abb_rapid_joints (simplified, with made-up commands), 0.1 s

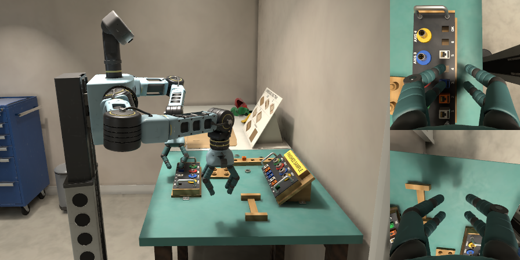R joints 104 93 -109 122 87 -86 -145, 364 -390 112, 0 0 -100, -99 11 0, 38, tips 18 -27 131, 19 27 131, -19 26 131, -19 -26 131. L joints 87 29 -107 130 -105 53 -89, 267 -41 67, -8 -41 -91, -98 21 -1, 33, tips 19 25 131, 19 -24 131, -19 -26 130, -19 24 131. Torso joints 722. Base. Camera 115 -1324 561, 18 95 -26, 98 -19 -3
T_ROB_R: MoveAbsJ [104.0,93.4,-108.8,122.2,86.6,-86.2,-144.7], v10, fine, tool0;
T_ROB_R: g_MoveTo 37.7;
T_ROB_R: Set_thumb [18.3,-26.9,130.7];
T_ROB_R: Set_index [18.6,27.1,131.1];
T_ROB_R: Set_middle [-18.6,26.3,130.7];
T_ROB_R: Set_ring [-18.6,-26.5,130.7];
T_ROB_L: MoveAbsJ [87.4,28.9,-107.3,130.0,-105.0,52.6,-89.0], v10, fine, tool0;
T_ROB_L: g_MoveTo 32.7;
T_ROB_L: Set_thumb [18.6,24.8,130.6];
T_ROB_L: Set_index [18.6,-24.2,131.0];
T_ROB_L: Set_middle [-18.6,-25.8,130.3];
T_ROB_L: Set_ring [-18.6,24.1,130.7];
Set_torso [722.0];
Set_base [0.0,0.0,0.0];

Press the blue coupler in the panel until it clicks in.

T_ROB_R: MoveAbsJ [104.0,93.2,-108.8,122.0,86.7,-86.3,-144.7], v10, fine, tool0;
T_ROB_R: g_MoveTo 37.8;
T_ROB_R: Set_index [18.6,27.6,131.1];
T_ROB_R: Set_middle [-18.6,26.6,130.8];
T_ROB_R: Set_ring [-18.6,-26.3,130.8];
T_ROB_L: MoveAbsJ [86.6,28.7,-108.0,129.3,-105.4,52.2,-89.4], v40, fine, tool0;
T_ROB_L: Set_index [18.6,-24.3,131.0];
T_ROB_L: Set_middle [-18.6,-24.5,130.7];
T_ROB_L: Set_ring [-18.6,24.5,130.8];
